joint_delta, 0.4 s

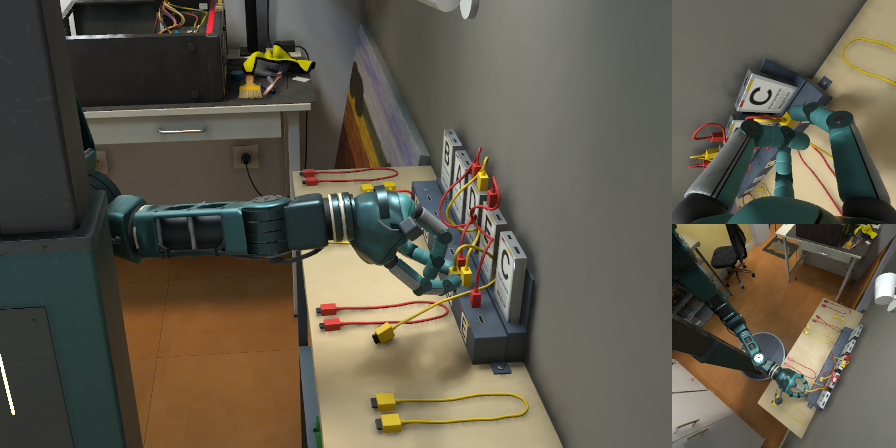R joints 112 5 97 76 -22 108, -47 -531 129, -1 -82 -57, 2 57 -82, 21, tips 0 22 124, 15 8 150, -16 9 151. Torso joints 670. Base. Camera -929 -283 688, 87 -10 -48, -11 -99 0

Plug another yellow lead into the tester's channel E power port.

R477562330792523185485t500500499i479488486m522487487 B500500500
